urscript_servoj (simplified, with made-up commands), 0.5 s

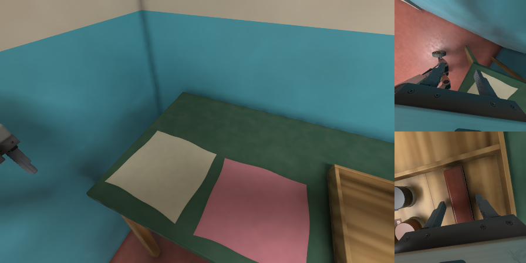R joints 63 105 -97 74 -51 67 -111, 222 -616 46, 15 31 -94, 91 -42 0, 70. L joints 99 93 -96 128 92 -93 -69, 301 369 157, 0 0 -100, 97 -26 0, 69. Torso joints 419. Base. Camera 122 0 476, 72 0 -69, 1 -100 0
right: servoj([1.1029, 1.8338, -1.6898, 1.2881, -0.8903, 1.1626, -1.9426])
right: rq_move(92)
left: servoj([1.7304, 1.6237, -1.6744, 2.2422, 1.5982, -1.6153, -1.2100])
left: rq_move(95)
set_torso([0.419])
set_base([0.000, 0.000, 0.0000])

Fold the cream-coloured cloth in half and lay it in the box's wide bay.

right: servoj([1.1194, 1.9539, -1.4915, 1.5086, -1.0497, 1.2724, -1.6997])
left: servoj([1.7056, 1.5202, -1.6875, 2.2083, 1.5864, -1.5783, -1.1743])
set_base([0.000, 0.000, 0.0003])
